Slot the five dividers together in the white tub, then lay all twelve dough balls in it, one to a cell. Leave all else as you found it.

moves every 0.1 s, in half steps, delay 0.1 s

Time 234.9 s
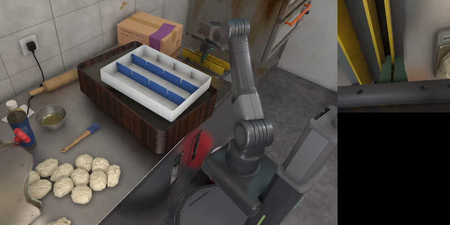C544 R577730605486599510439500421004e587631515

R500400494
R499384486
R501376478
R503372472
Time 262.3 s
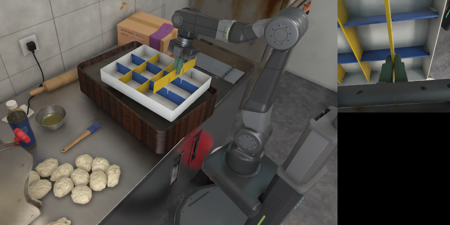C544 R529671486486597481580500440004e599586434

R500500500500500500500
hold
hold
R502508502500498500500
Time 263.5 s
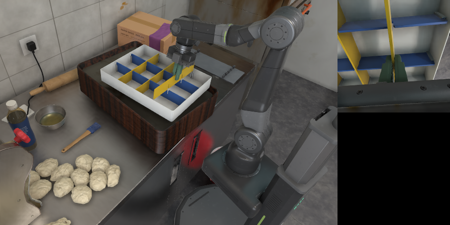C544 R529679487487598483580500441004e597586436

R500524498506500496500
R500528498
R500532498
R500534500
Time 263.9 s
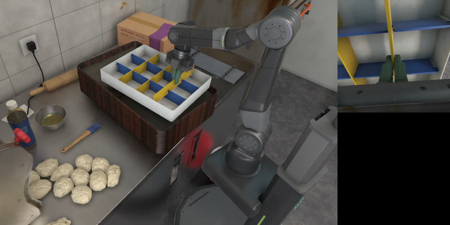C544 R529684487490599486580500441004e595587436

R500532500
R500524500
R500518500
R500510500
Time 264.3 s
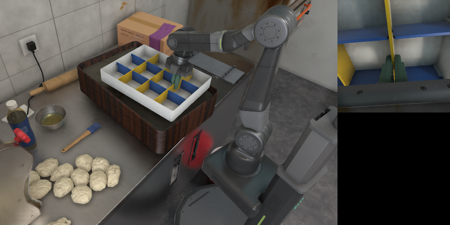C544 R529691487490599486580500441004e593587438

hold
hold
R500500500500500500500
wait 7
R500500500500500500510
R500500500500500500509
hold
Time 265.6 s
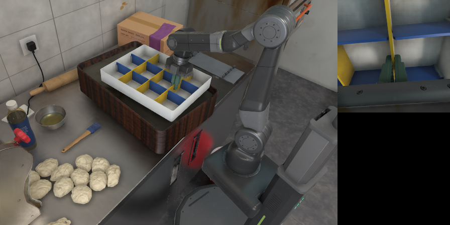C544 R529691487490598486580500440004e592587438

hold
R502492500
R502462500502500500500
R504436508502500500508
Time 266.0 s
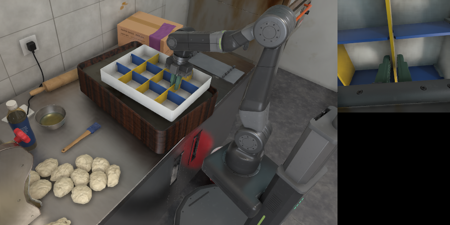C544 R529690487490598486580500440013e592587438

R512438540
R521456575502500498525
R528474601502500496500
R533482611504502496514
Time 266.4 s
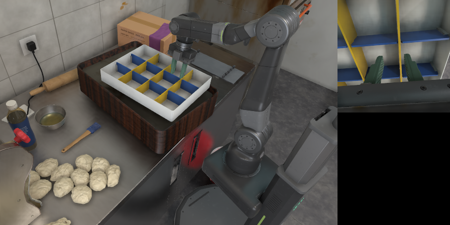C544 R532678498490599487580500440038e594587438

R533492617504510496500
R535498617504522496515
R535504617506542496500
R535510615506560496515
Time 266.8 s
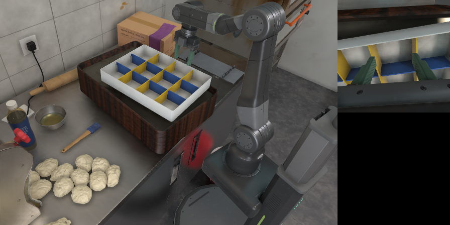C544 R538677523492599490573499432067e588590450

R531518613504572496500
R529526611504580494509
R527534605504584494500
R524542597504584494500
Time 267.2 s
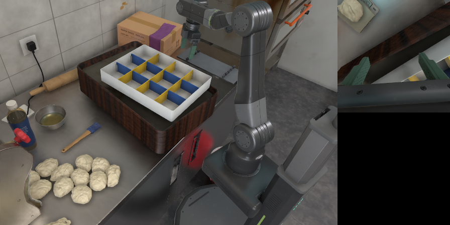C544 R545681547492600497527499404091e583595464

R522550593502586494500
R518556589500586494500
R516568585500584494500
R513576581500580496500
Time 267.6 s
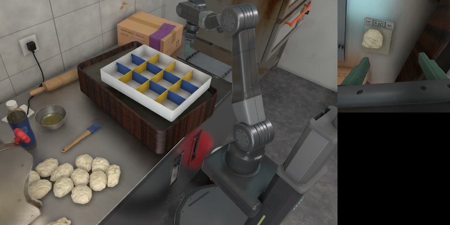C544 R549692567497600500466499406091e578603481

R511582572500570496500
R508582558500558498500
R503574534500542498500
R501558516500526500500
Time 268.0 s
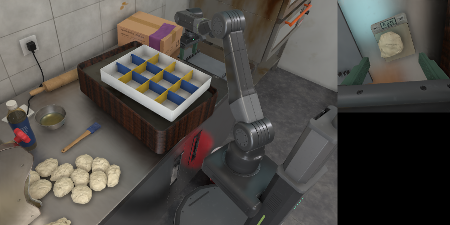C544 R551710582500600500426500433091e574616496

R500530506500512500500
R500510500
R500498498
hold
R500504498502500500494
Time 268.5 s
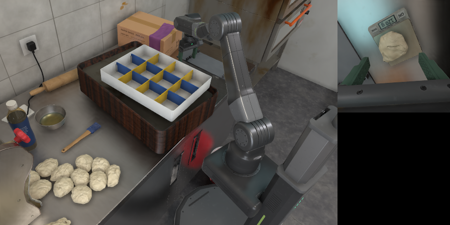C544 R551716583500600500420500439091e572621501

R502530498
R504556498
R504566498
R502560498
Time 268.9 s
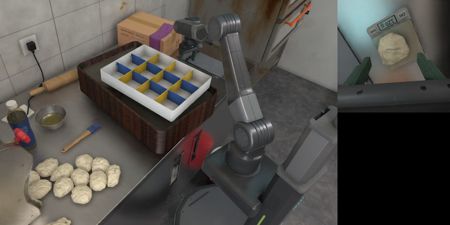C544 R551722583500600500420500440085e572622502

R500550498
R500540498
R500522498
hold
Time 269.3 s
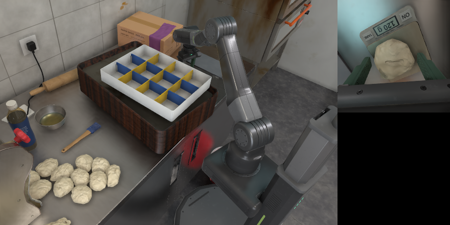C544 R552734583500600500420500439085e570627506

R500498498
R500498498500500500468
R500498498
hold
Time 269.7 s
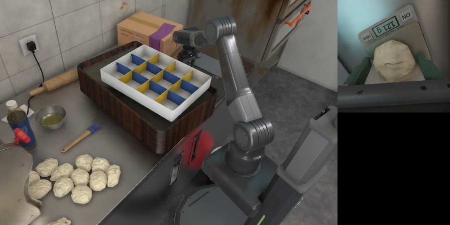C544 R552735583500600500420500439085e570627506

hold
hold
hold
hold
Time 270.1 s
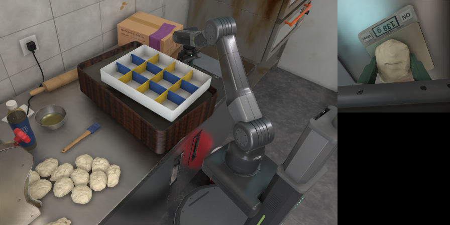C544 R552735583500600500420500439055e570627506

hold
R500476498
R500450498
R498422496
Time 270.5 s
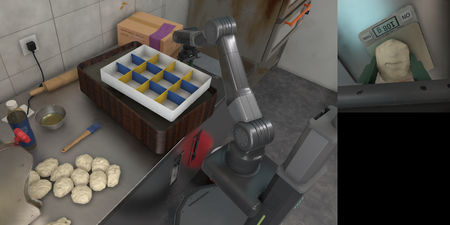C544 R551733583500600500420500439054e570627505

R492404494500504500500
R473390485500510500500
R457384476500514500500
R443386468500516500500
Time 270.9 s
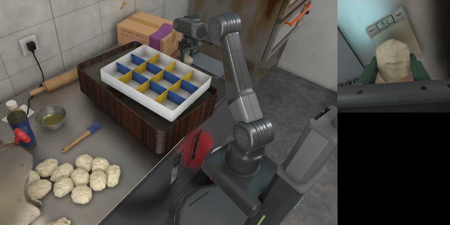C544 R549714582500600500418500442054e572620499

R434390465500520500500
R428394461500522500500
R428398459500522500500
R424404453498524500500
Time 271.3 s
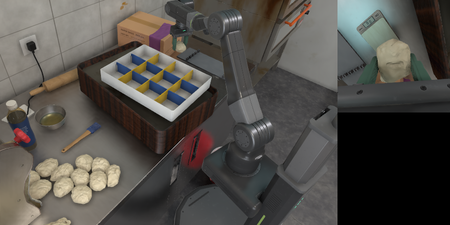C544 R538694576500600501412500453054e569613490

R420412447498524500500
R411424442500522500500
R407438434500522500497
R403462428500520502496
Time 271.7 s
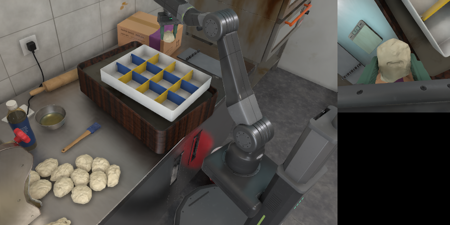C544 R518672564500600500405501470054e563611483

R403482426500518502509
R413506434500514500497
R432522447500510500500
R463520470
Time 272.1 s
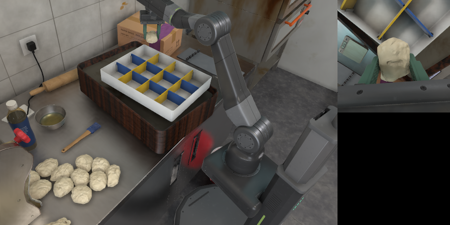C544 R498668549501600501401501483051e555611476

hold
hold
hold
hold
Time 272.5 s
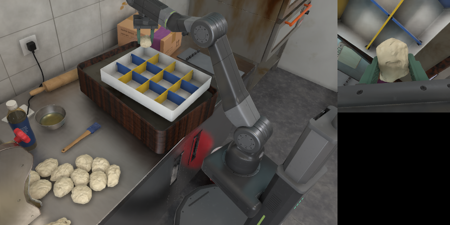C544 R493671546500600501401500486049e553612474

hold
hold
hold
R504498500
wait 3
R485502477
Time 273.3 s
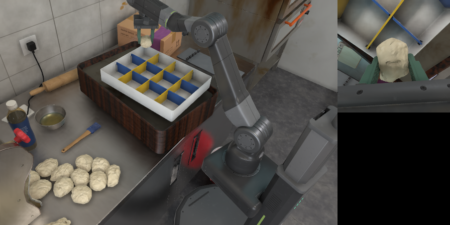C544 R493671546500600500401500485049e553612474

R468508457
R468522457
R481540473
R491554486
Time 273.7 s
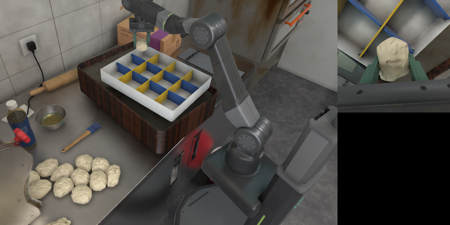C544 R489673540500600501401500485049e551611471

R498562494
R502564498
R502560500500500502497
R502562500498500500496
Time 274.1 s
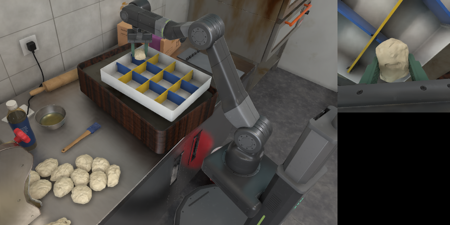C544 R487685538500600501401500485048e550612471

R502572500496502494513
R504572500
R494506506500500500500
hold
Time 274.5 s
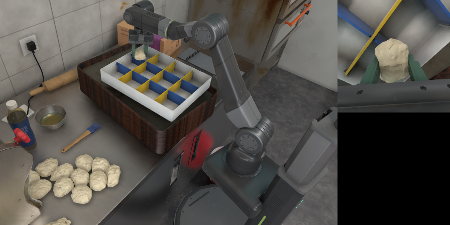C544 R487686538493600503401494486046e551610470

R498508502
R504500496498500494497
hold
hold
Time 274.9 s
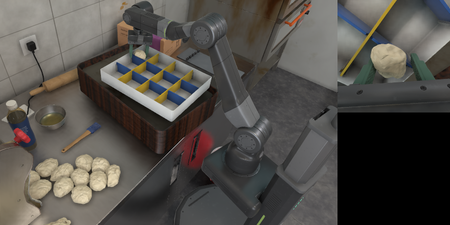C544 R486687539493600503401493486062e552611470

R502496500500500500497
R500498500
R502498500502500500497
hold
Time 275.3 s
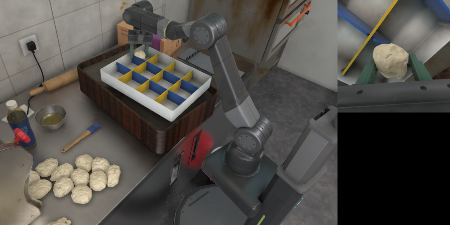C544 R486687539494600502401494485056e551611470

R502498498
hold
R502498498500500500497
R502498500500500500496
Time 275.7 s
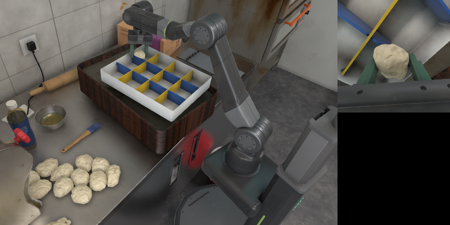C544 R486687539494600503401495485054e551611470

hold
hold
R504490498496502492511
R506482498493502486497
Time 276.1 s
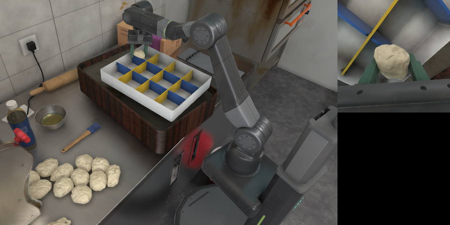C544 R486686539495600502401495485051e551611470

R506484498495500488500
hold
R502498498500500500497
R502500498500500500497
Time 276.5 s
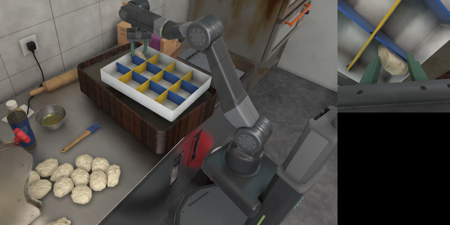C544 R486684539501600500401501485048e549613472

hold
R502498500
R502498500500500502497
R502498500500500502497
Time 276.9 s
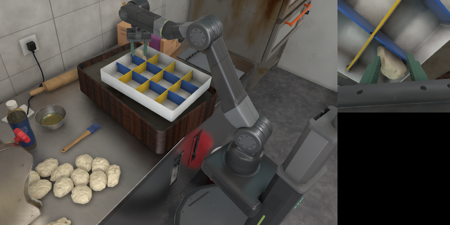C544 R486684539502600500401501485045e549613472

R502498498500500500497
hold
R502498498500500500497
R502498500500500500497
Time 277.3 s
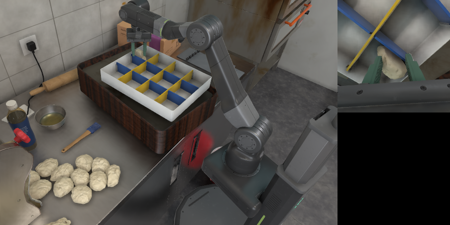C544 R486684538501600500401501485042e549613472

hold
R502500500500500500497
R502498498500500502497
hold
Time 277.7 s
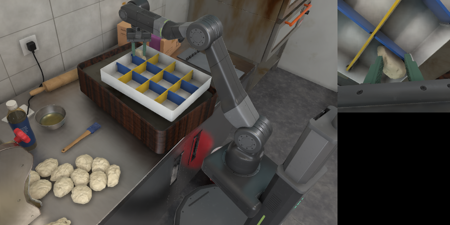C544 R486684539501600499401501485039e548613472

hold
hold
R502500500500500500497
hold
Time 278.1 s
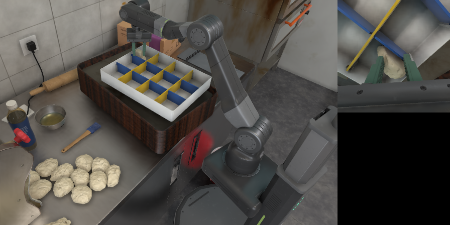C544 R486684538501600499401501485033e549613472

R502498500502500500497
hold
R502498498500500500497
hold
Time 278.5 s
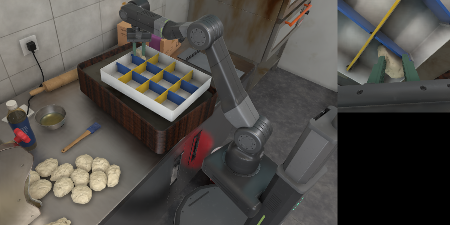C544 R486684539501600500401501486027e549613471

hold
R503468486
R505438466500498500506
R511436435504484504500
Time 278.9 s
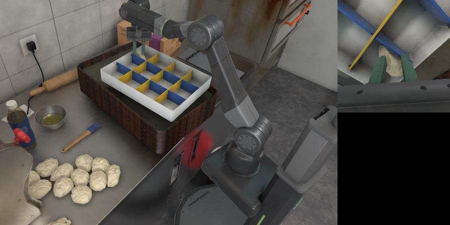C544 R486680537501600500401501485027e549612471

R516458409508468506517
R517476391512452507500
R517488383514440509512
R517492381515434511500
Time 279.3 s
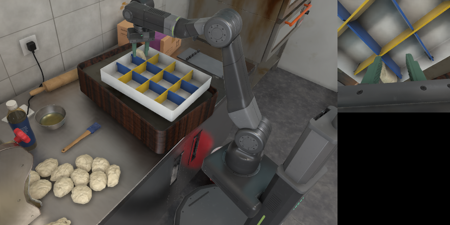C544 R489672517496600506409499459054e560600457

R517492381516432511512
R517494381516432511500
R517494379515434511510
R515492381509436514500
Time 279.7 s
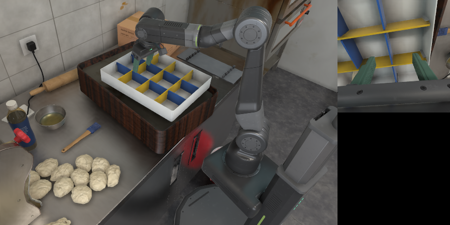C544 R493671492482598513440500420077e578590440

R515492383503438518511
R515494385499440518500
R513494385499440518511
R513494385499440518500
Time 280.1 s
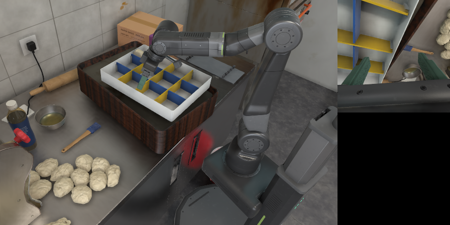C544 R496670467466594504482498402098e595586431

R515492383499440518510
R515492383499440518500
R513492391499444518500
R509494432499464512500
